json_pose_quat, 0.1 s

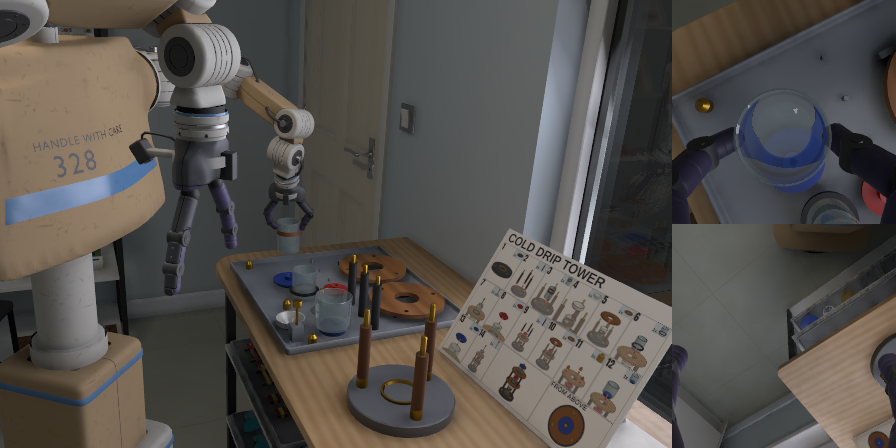R 365 -183 398, 0 0 -100, 0 100 0, 126, tips 0 -74 146, 0 74 147. L 179 637 150, -9 41 -91, 97 24 1, 53, tips 0 34 145, 0 -35 146. Base. Camera 694 -810 687, -25 91 -33, 96 27 5
{"right": {"position": [0.365, -0.183, 0.398], "rotation": [0.001, 0.000, -1.000, 0.001], "gripper": 0.126, "thumb": [0.000, -0.074, 0.146], "index": [0.000, 0.074, 0.147]}, "left": {"position": [0.179, 0.637, 0.150], "rotation": [0.166, -0.600, -0.771, -0.135], "gripper": 0.053, "thumb": [0.000, 0.034, 0.145], "index": [0.000, -0.035, 0.146]}, "base": [0.000, 0.000, 0.000]}

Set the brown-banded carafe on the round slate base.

{"right": {"position": [0.366, -0.183, 0.397]}, "left": {"position": [0.215, 0.595, 0.163], "rotation": [0.160, -0.662, -0.718, -0.147], "gripper": 0.038, "thumb": [0.000, 0.005, 0.136], "index": [0.000, 0.007, 0.129]}, "base": [0.000, 0.000, 0.001]}
